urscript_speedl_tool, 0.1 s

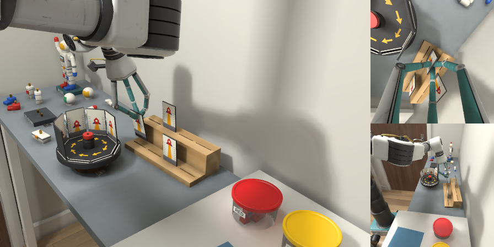R -123 464 967, 23 95 23, 66 -32 67, 0, tips 0 -8 198, 5 3 199, -4 3 200. Base. Camera 583, 2 45 89, 100 -4 0

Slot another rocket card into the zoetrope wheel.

speedl(in_tool([0.000, 0.017, -0.043, 0.00, 0.00, 0.00]), a=5)
rq_move(231)
set_thumb([0.000, 0.000, 0.000])
set_index([0.000, 0.000, 0.000])
set_middle([0.000, 0.000, 0.000])
set_base([0.000, 0.000, 0.00])
